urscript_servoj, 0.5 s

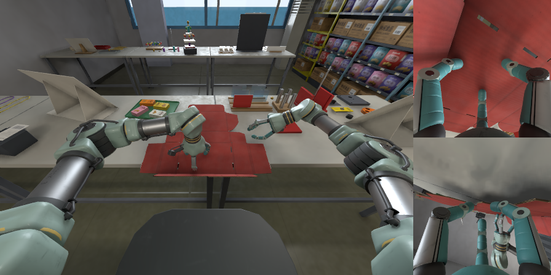R joints 74 42 -71 54 -78 86 -6, 642 -232 59, 16 79 -60, -96 26 9, 35, tips 0 -26 147, 22 13 147, -22 13 147. L joints 80 21 -83 104 -147 115 103, 502 48 21, 18 0 -98, 50 86 9, 80, tips 0 48 147, 42 -24 146, -42 -24 146. Torso joints 245. Base. Head 0 42. Camera 109 -1 507, 73 0 -68, 0 -100 0
servoj([1.2830, 0.7252, -1.2422, 0.9380, -1.3562, 1.4933, -0.1083]) # right
rq_move(192) # right
set_thumb([0.000, -0.026, 0.147]) # right
set_index([0.022, 0.013, 0.147]) # right
set_middle([-0.022, 0.013, 0.147]) # right
servoj([1.3979, 0.3684, -1.4489, 1.8178, -2.5604, 2.0031, 1.7924]) # left
rq_move(111) # left
set_thumb([0.000, 0.048, 0.147]) # left
set_index([0.042, -0.024, 0.146]) # left
set_middle([-0.042, -0.024, 0.146]) # left
set_torso([0.245])
set_base([0.000, 0.000, 0.0000])
set_head([0.0003, 0.7417])

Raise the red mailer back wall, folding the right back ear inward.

servoj([1.2814, 0.6445, -1.2603, 0.8349, -1.3416, 1.5846, -0.2411]) # right
rq_move(211) # right
set_thumb([0.000, -0.019, 0.145]) # right
set_index([0.015, 0.009, 0.144]) # right
set_middle([-0.015, 0.009, 0.144]) # right
servoj([1.4545, 0.3893, -1.5650, 1.9498, -2.6270, 1.9095, 1.9827]) # left
rq_move(109) # left
set_index([0.042, -0.024, 0.147]) # left
set_base([0.000, 0.000, -0.0004])
